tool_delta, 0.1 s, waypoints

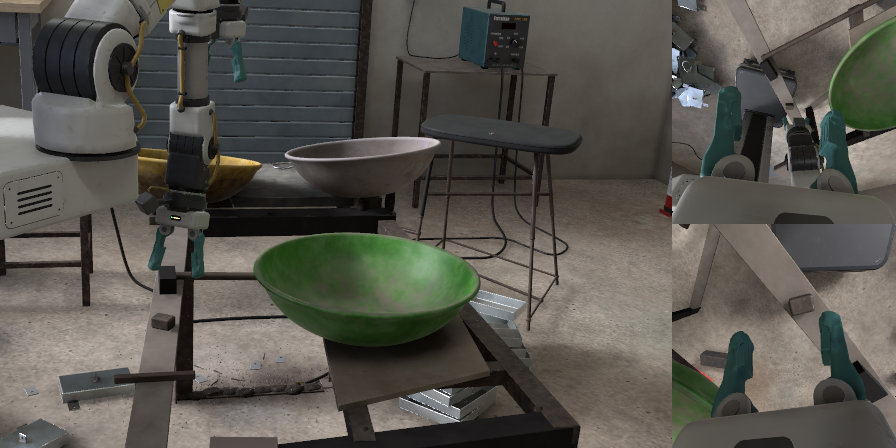R -224 517 1329, -8 96 -26, -95 1 32, 60. L -189 246 1582, 0 100 0, 85 0 -53, 72. Camera 620, 2 31 95, 100 -6 0

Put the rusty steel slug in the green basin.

R492518523499495503500 L500501500
